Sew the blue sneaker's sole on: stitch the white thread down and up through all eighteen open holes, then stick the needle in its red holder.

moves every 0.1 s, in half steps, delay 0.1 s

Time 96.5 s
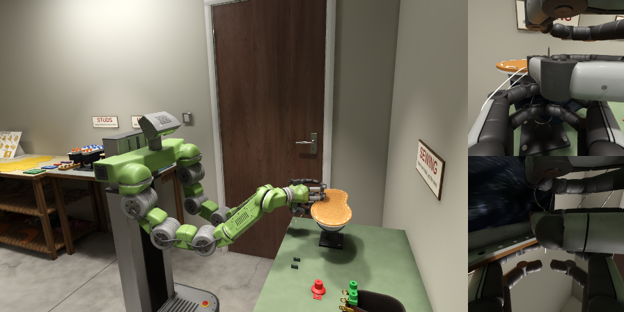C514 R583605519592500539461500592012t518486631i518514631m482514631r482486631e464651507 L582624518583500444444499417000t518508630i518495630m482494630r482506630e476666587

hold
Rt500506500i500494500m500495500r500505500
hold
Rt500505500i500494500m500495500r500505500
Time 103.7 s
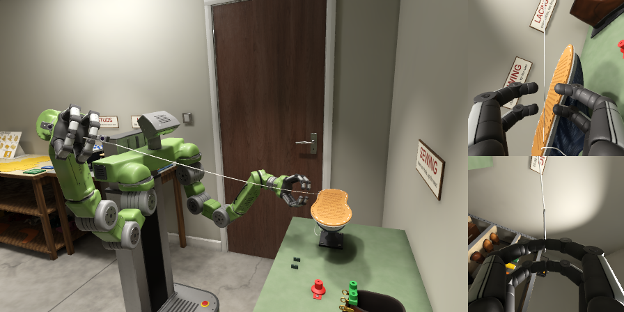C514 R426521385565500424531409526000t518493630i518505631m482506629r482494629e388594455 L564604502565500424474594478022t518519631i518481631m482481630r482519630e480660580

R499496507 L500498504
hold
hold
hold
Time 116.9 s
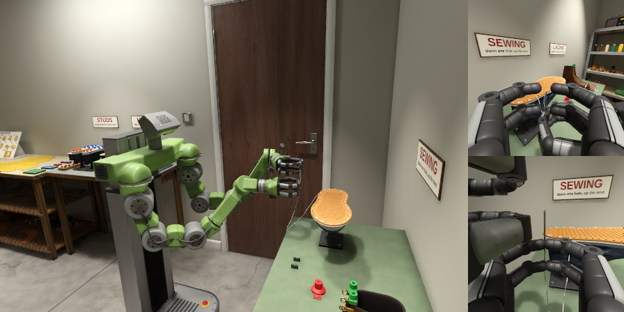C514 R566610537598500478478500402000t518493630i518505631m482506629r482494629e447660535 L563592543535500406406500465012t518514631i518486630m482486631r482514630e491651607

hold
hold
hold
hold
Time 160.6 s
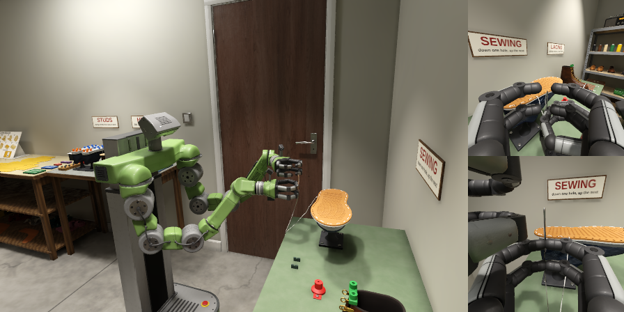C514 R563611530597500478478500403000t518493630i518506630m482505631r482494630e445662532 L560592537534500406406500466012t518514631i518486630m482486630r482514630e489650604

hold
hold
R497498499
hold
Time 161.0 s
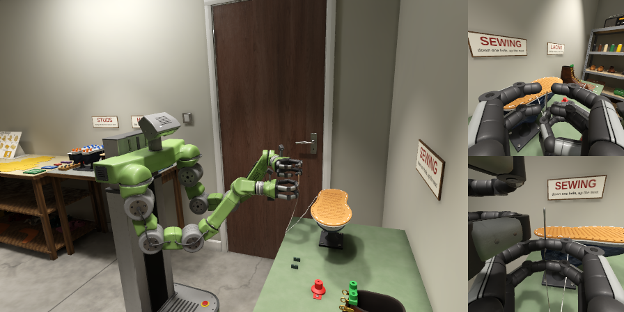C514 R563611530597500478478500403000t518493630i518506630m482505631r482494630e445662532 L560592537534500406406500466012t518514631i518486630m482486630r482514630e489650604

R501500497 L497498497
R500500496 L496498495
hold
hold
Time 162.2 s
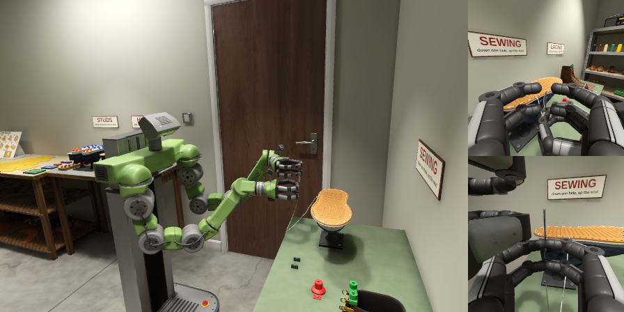C514 R563611530597500478478500403000t518493630i518506630m482505631r482494630e445662532 L560592537534500406406500466012t518514631i518486630m482486630r482514630e488650603

hold
hold
hold
hold
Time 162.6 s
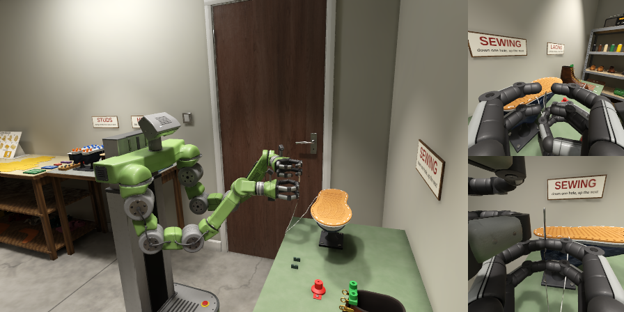C514 R563611530597500478478500403000t518493630i518506630m482505631r482494630e445662532 L560592537534500406406500466012t518514631i518486630m482486630r482514630e488650603

hold
L500498491
L504498480
L506498471
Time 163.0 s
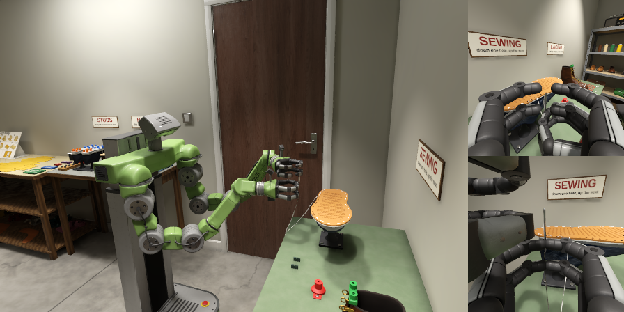C514 R563611530597500478478500403000t518493630i518506630m482505631r482494630e445662532 L561592534534500406406500466012t518514631i518486630m482486630r482514630e489650602

L508500465
L507498472
L503496483t500498500i500502500m500503500r500498500
Lt500496500i500505500m500505500r500496500
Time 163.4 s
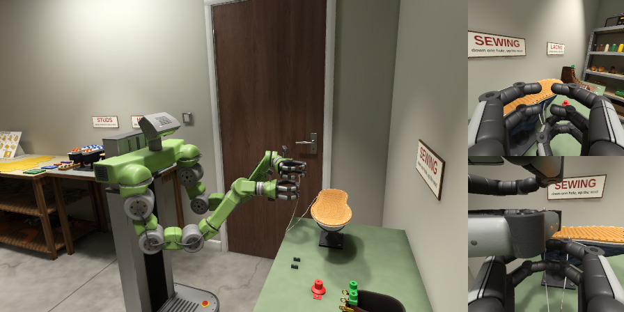C514 R563611530597500478478500403000t518493630i518506630m482505631r482494630e445662532 L563592529534500406406500466010t518513631i518487630m482487630r482513630e490649600

L497500497t500496500r500496500
Lt500496500i500505500m500505500r500495500
L497498499t500496500i500505500m500505500r500495500
Lt500496500i500505500m500505500r500495500
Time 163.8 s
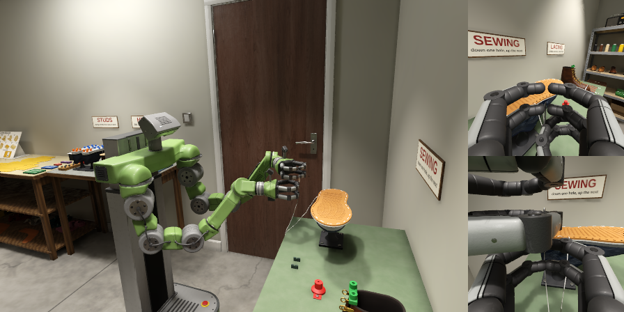C514 R563611530597500478478500403000t518493630i518506630m482505631r482494630e445662532 L563592529534500406406500466000t518508631i518493631m482493631r482508630e490649599

Lt500496500r500496500
Lt500500499i500502499m500502499r500498499
L496498502t500500498i500502498m500503498r500498498
hold
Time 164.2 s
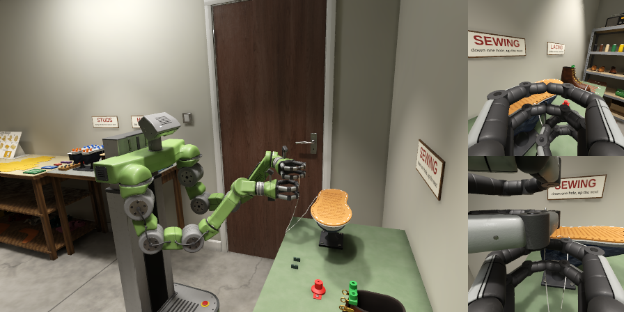C514 R563611530597500478478500403000t518493630i518506630m482505631r482494630e445662532 L563592529534500406406500466000t518508630i518494630m482494631r482507631e490649600

Rt500502499i500496498m500496498r500504498 L496498502m500502498
Rt500501499i500499499m500498499r500502499
Rt500499500i500501500m500501500r500499500
Rt500498500i500502500m500501500r500499500
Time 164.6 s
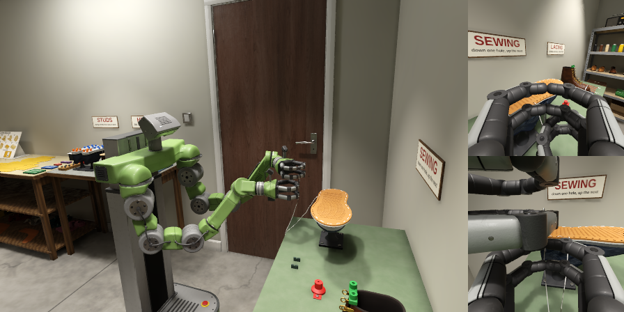C514 R563611530597500478478500403000t518493630i518506630m482507631r482492631e445662532 L563592529534500406406500466000t518508630i518494630m482494630r482507630e490649600

Rt500497500i500502500m500502500r500498500
Rt500497500i500503500m500502500r500498500
Rt500495500i500507500m500507499r500494499
Rr500495500 Lt500497499i500503498m500504498r500496498
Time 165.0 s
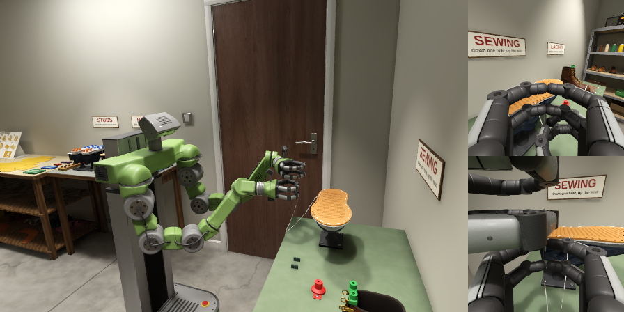C514 R563611530597500478478500403007t518488630i518511630m482511630r482489630e445662532 L563592529534500406406500466000t518508630i518494630m482494630r482507630e490649600

Rm500505500 Li500504498m500505498r500495498
hold
Lm500505497r500495497
R489498501t500500501 Li500505498
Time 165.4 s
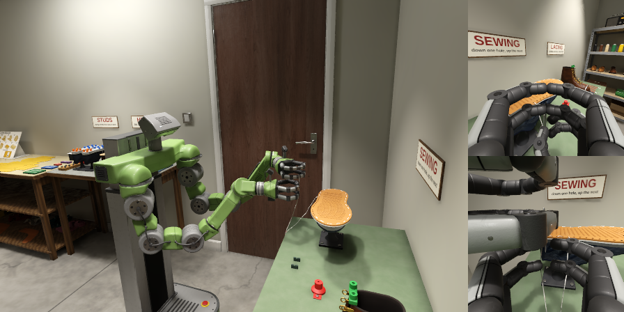C514 R563611530597500478478500403012t518486630i518514631m482514631r482487631e445662532 L563592529534500406406500466000t518507630i518495630m482494631r482507630e490649600

R477500502
R459506497 L499498498t500497498
R449516486 L502496499
R453530455 L504496498
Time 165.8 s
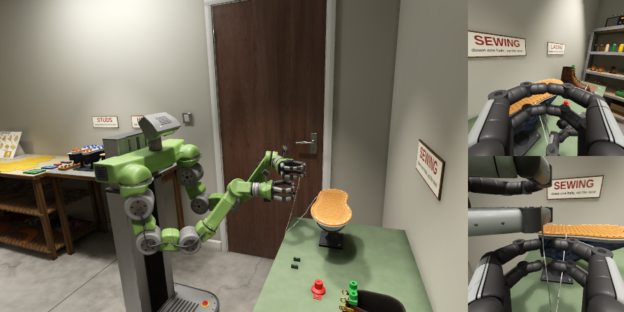C514 R556613529598500478478500402012t518486631i518514631m482514631r482487631e440665531 L563592529534500406406500466000t518507630i518495630m482494630r482507630e490648600

R467544429 L505496497
R499546417 L505496497
R533540419 L507496497
R568526432 L509496496
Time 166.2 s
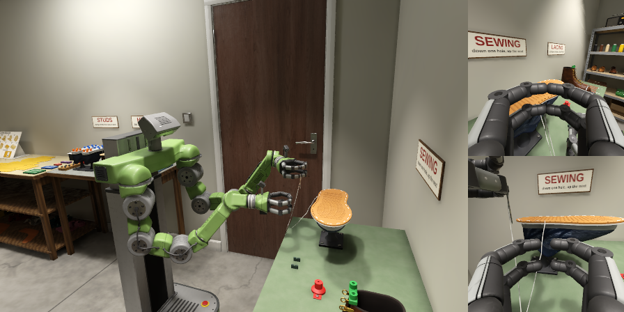C514 R558623511598500478478500402012t518486631i518514631m482514631r482486631e435670523 L565592529534500406406500466000t518507630i518495630m482494630r482507630e492647600

R590516446 L511496491
R589506468 L519496474
R573502491 L527496454
R551500510 L533498438
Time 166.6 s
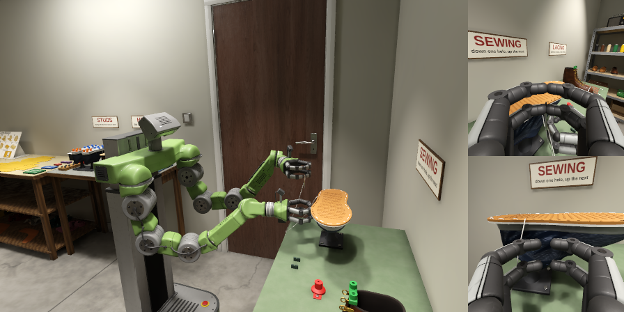C514 R574625505597500478478500403012t518486631i518514631m482514631r482486631e447665520 L570591523534500406406500466000t518507630i518495630m482494630r482507630e494644596

R529498520 L536500431
R513498518 L530500436
R505496511 L521502449
L509502467
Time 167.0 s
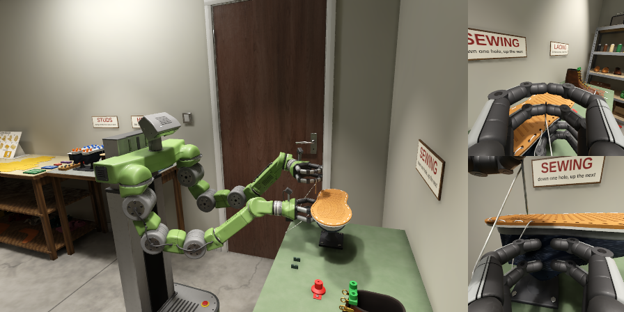C514 R579625508597500478478500403012t518486631i518514631m482514631r482486631e450663522 L577592510534500406406500466000t518507630i518495630m482494630r482507630e498639590

L501502482
L499500494
hold
L497498499
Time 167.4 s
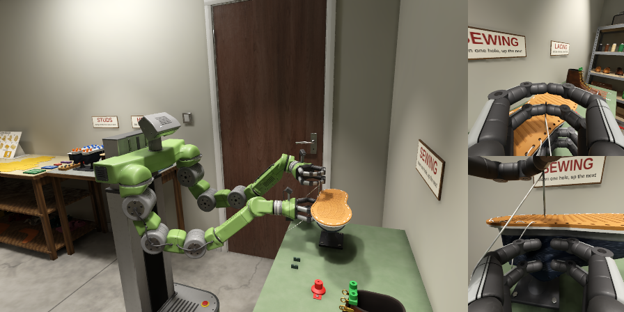C514 R579624508597500478478500403012t518486631i518514631m482514631r482486631e450662522 L578592508534500406406500466000t518507630i518495630m482494630r482507630e499639588

hold
hold
hold
hold
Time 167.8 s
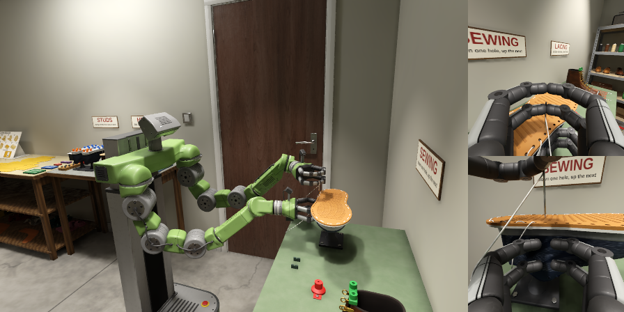C514 R579624508597500478478500403012t518486631i518514631m482514631r482486631e450662522 L577592508534500406406500466000t518507630i518495630m482494630r482507630e499639588

hold
hold
hold
hold
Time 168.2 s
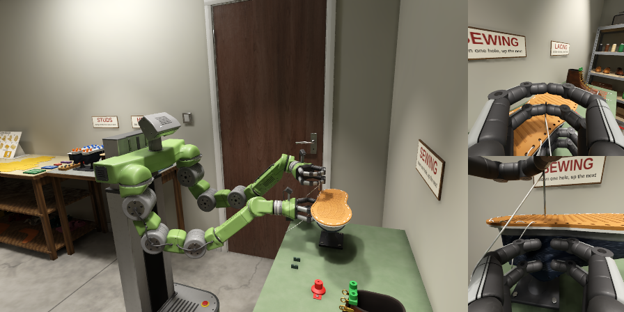C514 R579624508597500478478500403012t518486631i518514631m482514631r482486631e450662522 L577592508534500406406500466000t518507630i518495630m482494630r482507630e499639588

hold
hold
hold
hold
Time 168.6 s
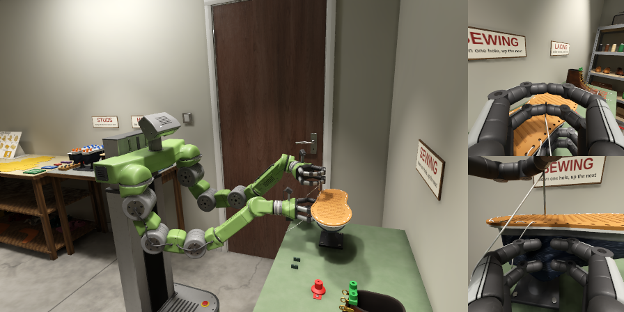C514 R579624508597500478478500403012t518486631i518514631m482514631r482486631e450662522 L577592508534500406406500466000t518507630i518495630m482494630r482507630e499639588

hold
hold
R497500499 L497500499
L497504499
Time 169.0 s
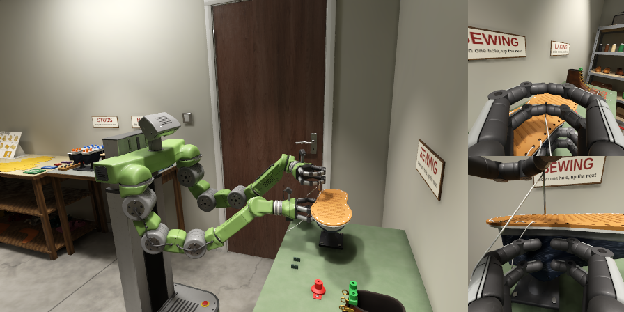C514 R579625508597500478478500403012t518486631i518514631m482514631r482486631e450662522 L577592508534500406406500466000t518507630i518495630m482494630r482507630e499639588

L497512499
L497518499
L497526499
L497534499
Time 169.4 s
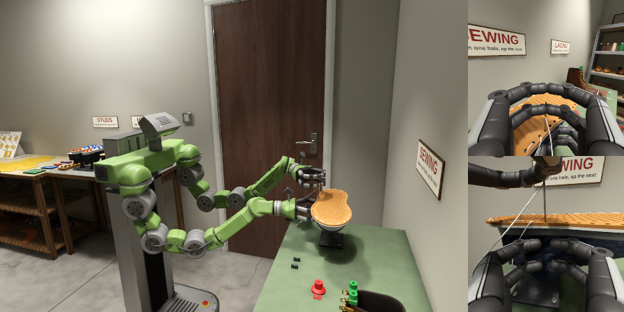C514 R579625508597500478478500403012t518486631i518514631m482514631r482486631e450663522 L577596508534500406406500466000t518507630i518495630m482494630r482507630e498642589

L498536501
L498536501
L498526501
L497518499
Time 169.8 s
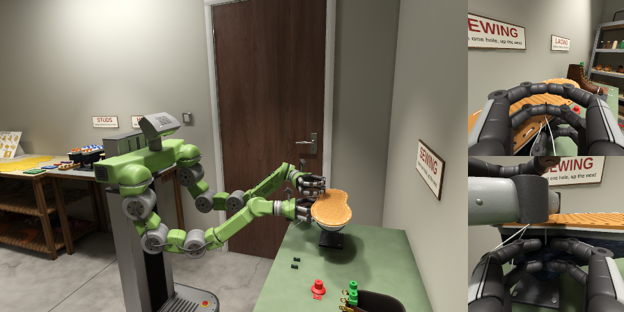C514 R579625508597500478478500403012t518486631i518514631m482514631r482486631e450663522 L578604508534500406406500466000t518507630i518495630m482494630r482507630e496646589

hold
hold
hold
hold
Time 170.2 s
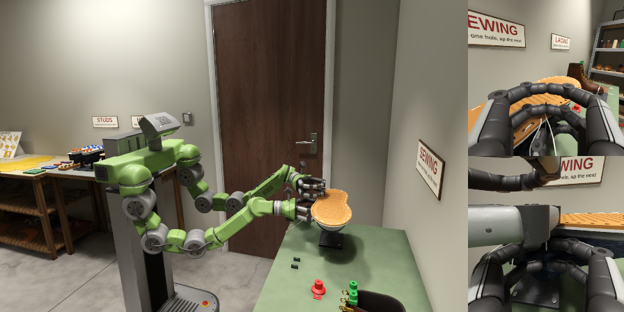C514 R579625508597500478478500403012t518486631i518514631m482514631r482486631e450663522 L578605508534500406406500466000t518507630i518495630m482494630r482507630e496647589

hold
hold
hold
hold
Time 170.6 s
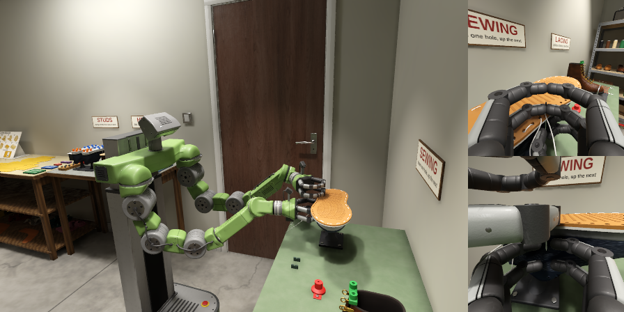C514 R579625508597500478478500403012t518486631i518514631m482514631r482486631e450663522 L578605508534500406406500466000t518507630i518495630m482494630r482507630e496647589

hold
hold
hold
hold
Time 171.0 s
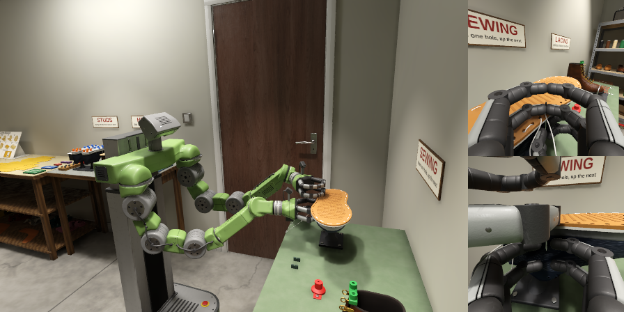C514 R579625508597500478478500403012t518486631i518514631m482514631r482486631e450663522 L578605508534500406406500466000t518507630i518495630m482494630r482507630e496647589

hold
hold
hold
Rt500504500i500496500m500496500r500504500
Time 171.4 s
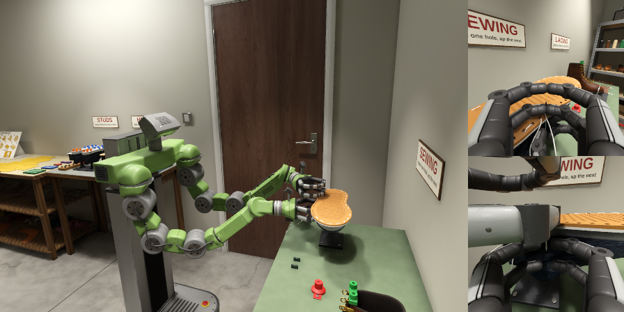C514 R579625508597500478478500403011t518487631i518514631m482514631r482487631e450663522 L578605508534500406406500466000t518507630i518495630m482494630r482507630e496647589

Rt500505500i500495500m500495500r500505500
Rt500505500i500495500m500495500r500505500
Rt500504500i500495500m500495500r500505500
Rt500504500i500495500m500495500r500505500
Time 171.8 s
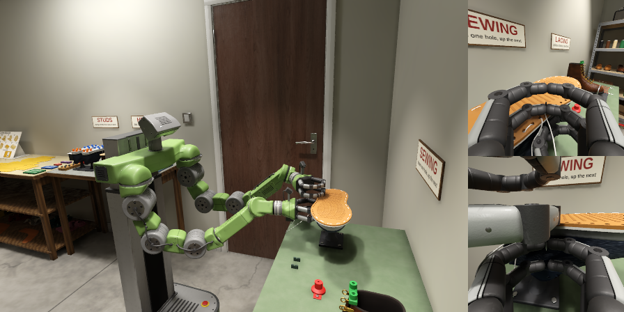C514 R579625508597500478478500403000t518492631i518509631m482509631r482492631e450663522 L578605508534500406406500466000t518507630i518495630m482494630r482507630e496647589

Rt500504500i500495500m500495500r500505500
Rt500499500i500500499m500494500r500506500
Rt500498499m500494499r500506499
Rt500502498i500497498m500497497r500503497
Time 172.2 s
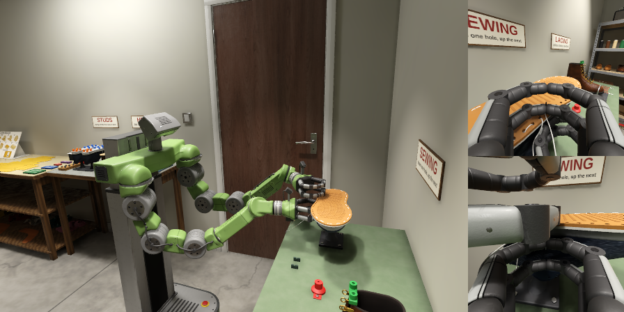C514 R579625508597500478478500403000t518492631i518508631m482506633r482494633e450663522 L578605508534500406406500466000t518507630i518495630m482494630r482507630e496647589

Rt500505497i500493497m500494495r500506495
Rt500506498i500493497m500493495r500507495
R496498500
R494498501t500504498
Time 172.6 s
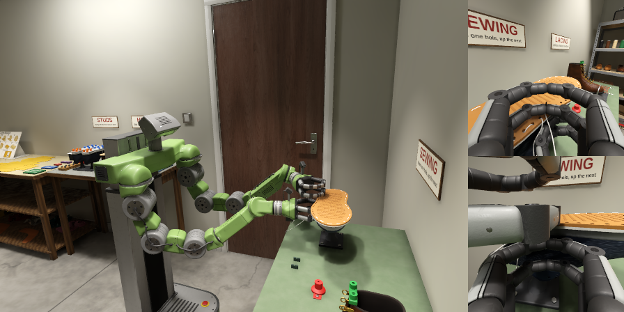C514 R578625508597500478478500403000t518494631i518507631m482506631r482495631e450663522 L578605508534500406406500466000t518507630i518495630m482494630r482507630e496647589

hold
R496498500
Lt500500499i500500498m500501498r500499498
Lt500505500i500494500m500495500r500504500
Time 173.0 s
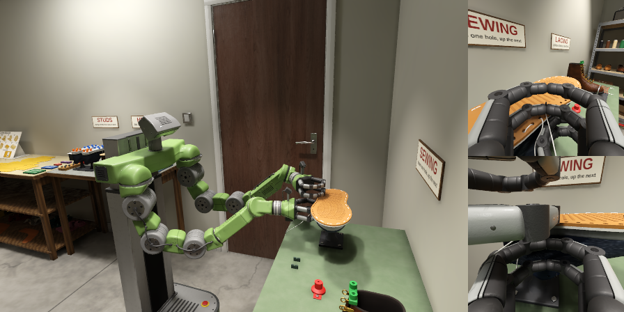C514 R578625509597500478478500403000t518495631i518507631m482506631r482495631e450663522 L578605508534500406406500466000t518508630i518494630m482494630r482507630e496647589

Lt500507501i500491501m500492501r500507501
Lm500492501r500507501
hold
Lm500498500
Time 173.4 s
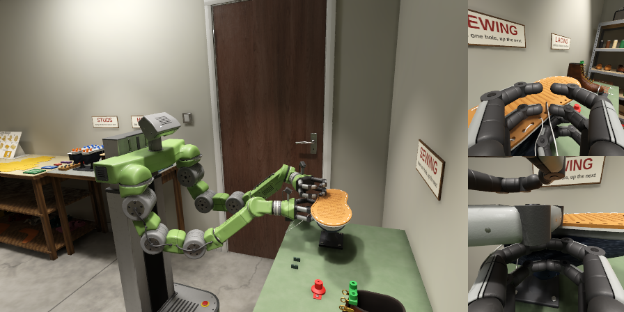C514 R578625508597500478478500403000t518495631i518507631m482506631r482495631e450663522 L578605508534500406406500466011t518514631i518486631m482486631r482514631e496647589

hold
L496498502t500503500i500497500m500497500r500503500
R498500501 L493498510t500505500i500495500m500495500r500505500
R498506501 L489498520
R498518501 L483498539
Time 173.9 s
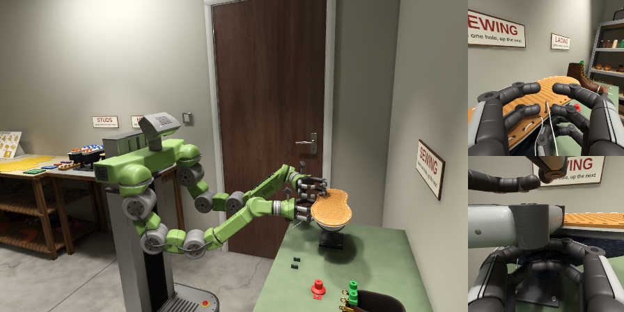C514 R578625509597500478478500403000t518495631i518507631m482506631r482495631e450663522 L577605509534500406406500466019t518518631i518483631m482483631r482517631e495648591

R496528500 L476498557
R493538499 L469498571
R487542495497500499500 L468498579t500495500i500504500m500504500r500496500
R471534485492500502500 L469498576t500497499i500503499m500502499r500497499
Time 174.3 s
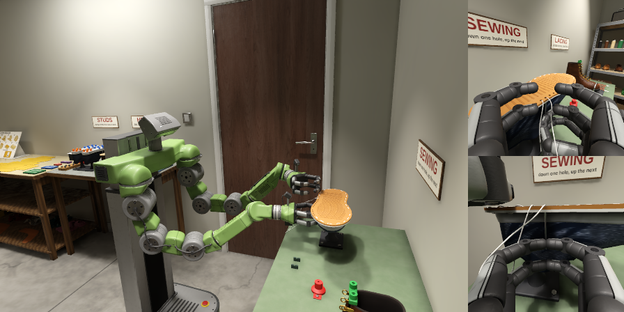C514 R577633508597500478478499403000t518495631i518507631m482506631r482495631e446667522 L571605524535500406406500465020t518518631i518482631m482482631r482518631e491653598

R452520472482498504500 L471500566500500500500i500501500m500501500r500499500
R434500453459492508500 L474504540500498500500i500501500m500501500r500499500
R426486439435488512500 L479510516500494500500t500498499i500504498m500504498r500496498
R424474429418486513500 L480522494500488500500t500501501i500501500m500501500r500499500
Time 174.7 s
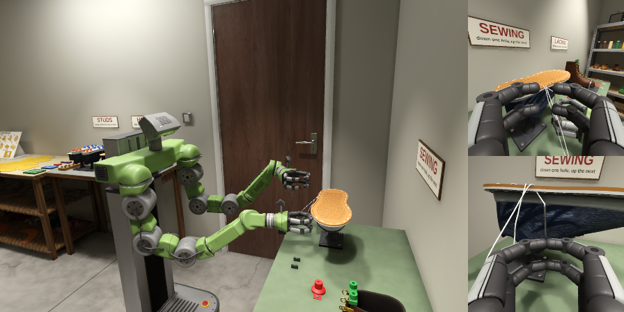C514 R566635501598500481482477404000t518495631i518507631m482506631r482495631e435672517 L567606534536500407407500464016t518516630i518484631m482484630r482516630e486657603

R425468427409486513500 L476530482500482500500t500500501i500501500m500501500r500499500
R424466425404484511500 L472536478500480500500t500498499i500503499m500503499r500497499
R424466425400484508500 L469538477500478500500t500498500i500501501m500501501r500499501
R427466428397484505500 L469540477500476500500t500498499i500503499m500502499r500498499
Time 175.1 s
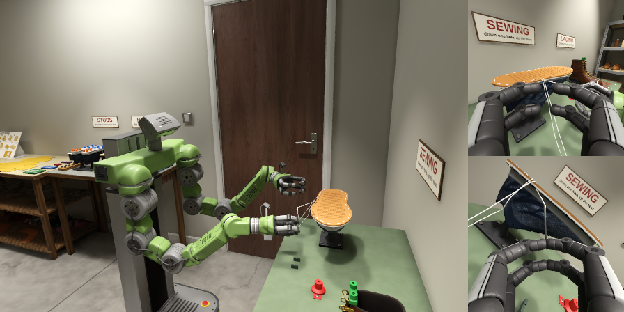C514 R548628484600500494497415447000t518495631i518507631m482506631r482495631e428674510 L561614530550500414414500450011t518514630i518487630m482487630r482513630e474665601

R438468441398484503500 L469540477500476500500t500500501i500499501m500499501r500501501
R460470470398482498500 L471540476500476500500
R485476505399480496500 L471542476500476500500
R510480537399478491500 L471540476500476500500
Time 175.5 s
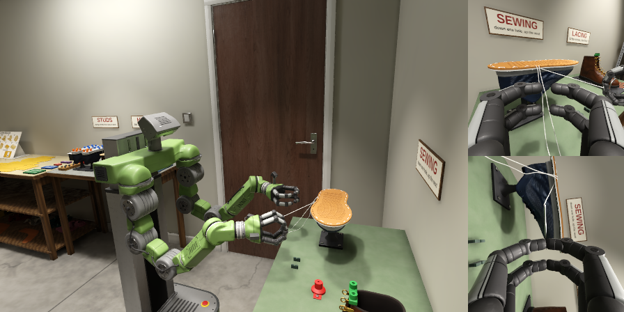C514 R539623476600499505499401510000t518495631i518507631m482506631r482495631e428674502 L556622526563500423423500437011t518514631i518487631m482486630r482514630e461672599

R527482558400478489500 L470540478500476500500
R533482566400478484500 L470540478500476500500
R533484568402478479500 L471538476502478499500
R533486566405478475500 L477532469501480497500
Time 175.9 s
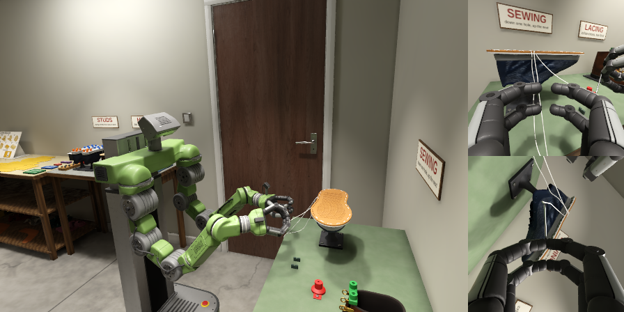C514 R545619489597500522483435574000t518495631i518507631m482506631r482495631e436673501 L550631521576500435435499424012t518514631i518486631m482486630r482514631e452675599

R531486563411480475500 L480526461499484498500
R526486552427484476500 L485514452500490500500
R519490537448488482500 L489506448
R509494520471494489500 L493500457
